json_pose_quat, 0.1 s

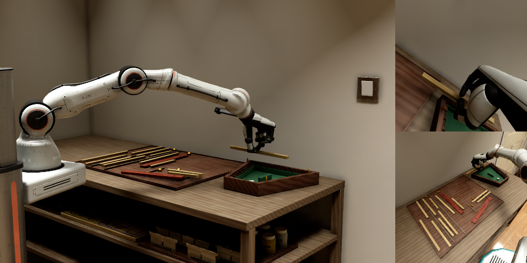R 753 -543 915, 16 -3 -99, 96 -21 17, 0, tips 24 51 154, 26 80 157, 9 65 89, -14 60 79, -31 60 72. Base. Camera -1377 -1422 1414, 86 47 -18, 48 -88 0
{"arm": {"position": [0.753, -0.543, 0.915], "rotation": [0.065, 0.777, 0.624, 0.054], "gripper": 0.000, "thumb": [0.024, 0.051, 0.154], "index": [0.026, 0.080, 0.157], "middle": [0.009, 0.065, 0.089], "ring": [-0.014, 0.060, 0.079], "little": [-0.031, 0.060, 0.072]}, "base": [0.000, 0.000, 0.000]}

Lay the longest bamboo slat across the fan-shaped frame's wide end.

{"arm": {"position": [0.753, -0.543, 0.914], "rotation": [0.065, 0.777, 0.624, 0.053], "thumb": [0.025, 0.056, 0.153], "index": [0.027, 0.076, 0.155]}, "base": [-0.010, -0.047, 0.000]}
